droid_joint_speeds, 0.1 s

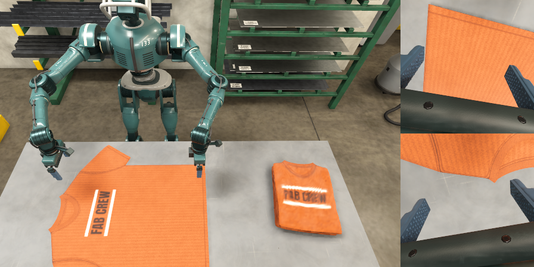R joints 78 34 -76 57 77 -90 -69, 602 -296 975, 2 0 -100, 100 1 2, 110. L joints 77 36 -76 58 78 -90 -68, 595 305 964, 0 0 -100, 100 1 0, 110. Torso joints 455. Base. Camera 1212 263 1974, -62 4 -79, 3 100 3

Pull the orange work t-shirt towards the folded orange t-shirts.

[0.01, -0.02, -0.01, -0.03, -0.01, -0.01, -0.04, 0.06, -0.02, -0.01, 0.00, -0.02, -0.01, 0.02, -0.01, 0.06, 0.000, 0.000, 0.000, 0.00]
